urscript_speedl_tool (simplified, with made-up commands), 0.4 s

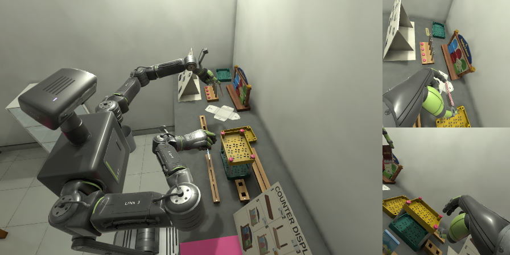R 18 641 552, 51 84 19, 78 -55 30, 39, tips 15 20 124, 23 74 125, 7 74 125, -10 40 66, -21 39 59. L 112 622 1029, 75 59 -31, 0 -47 -88, 47, tips 15 -4 124, 15 -89 126, 6 -45 65, -10 -42 57, -22 -41 52. Base. Camera 925, -6 69 72, 100 8 0

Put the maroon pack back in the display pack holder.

right: speedl(in_tool([0.001, -0.001, -0.001, 0.00, 0.00, 0.00]), a=5)
right: rq_move(150)
right: set_thumb([0.000, 0.000, 0.000])
right: set_index([0.000, 0.000, 0.000])
right: set_middle([0.000, 0.000, 0.000])
right: set_ring([0.000, 0.000, 0.000])
right: set_little([0.000, 0.000, 0.000])
left: speedl(in_tool([0.000, 0.000, 0.000, 0.00, 0.00, 0.00]), a=5)
left: rq_move(169)
left: set_thumb([0.000, 0.000, 0.000])
left: set_index([0.000, 0.000, 0.000])
left: set_middle([0.000, 0.000, 0.000])
left: set_ring([0.000, 0.000, 0.000])
left: set_little([0.000, 0.000, 0.000])
set_base([-0.155, -0.266, -0.005])
